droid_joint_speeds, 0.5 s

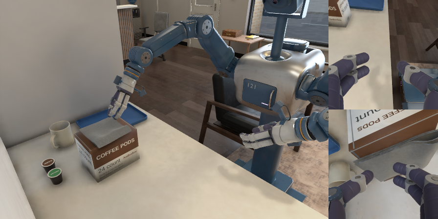R joints 144 4 68 0 -33 -74, 826 -255 181, 64 1 -77, 25 94 23, 30, tips 0 -24 145, 12 23 146, -12 23 146. L joints 154 23 89 35 -77 -23, 591 172 186, -3 -83 -56, -100 2 3, 44, tips 0 31 145, 12 -30 147, -12 -30 147. Torso joints 650. Camera 1153 421 595, -57 -66 -49, -75 66 -3

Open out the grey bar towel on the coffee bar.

[-0.06, 0.00, 0.01, 0.02, 0.04, 0.00, 0.76, 0.000, 0.000, 0.000, 0.000, 0.000, 0.000, 0.000, 0.000, 0.000, -0.01, 0.00, -0.01, 0.00, 0.00, 0.00, 0.65, 0.000, 0.000, 0.000, 0.000, 0.000, 0.000, 0.000, 0.000, 0.000, 0.000]
